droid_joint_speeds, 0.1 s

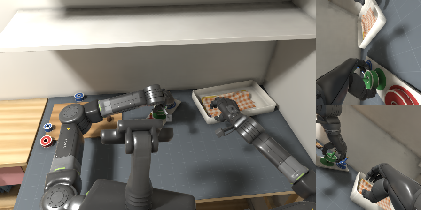R joints 99 67 -71 116 -126 33 -142, 626 -198 107, 54 30 -79, 69 38 61, 30, tips 15 24 124, 21 69 125, 4 69 125, -13 70 122, -28 72 109. L joints 110 21 -79 89 53 -79 18, 667 42 49, 30 37 -88, -75 66 2, 51, tips 15 -13 124, 24 -79 125, 6 -78 125, -10 -43 56, -22 -42 51. Torso joints 99. Base. Camera -198 -105 855, 73 14 -67, 19 -98 1

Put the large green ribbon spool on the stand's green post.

[0.00, 0.00, 0.00, 0.00, 0.00, 0.00, 0.00, 0.69, 0.000, 0.000, 0.000, 0.000, 0.000, 0.000, 0.000, 0.000, 0.000, 0.000, 0.000, 0.000, 0.000, 0.000, 0.000, 0.00, 0.00, 0.00, 0.00, 0.00, 0.00, 0.00, 0.63, 0.000, 0.000, 0.000, 0.000, 0.000, 0.000, 0.000, 0.000, 0.000, 0.000, 0.000, 0.000, 0.000, 0.000, 0.000, 0.000, 0.000, 0.000, 0.00]
